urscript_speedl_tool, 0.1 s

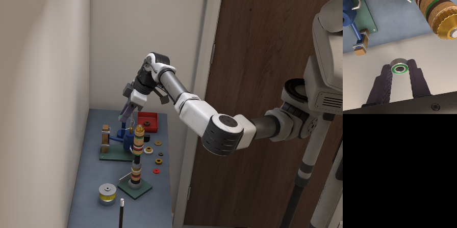R -64 923 1314, -42 91 -2, 4 -1 -100, 26. Camera 1189, 6 56 82, 99 -10 0

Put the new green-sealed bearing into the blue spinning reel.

speedl(in_tool([0.069, -0.255, -0.015, 0.00, 0.00, 0.00]), a=5)
rq_move(255)
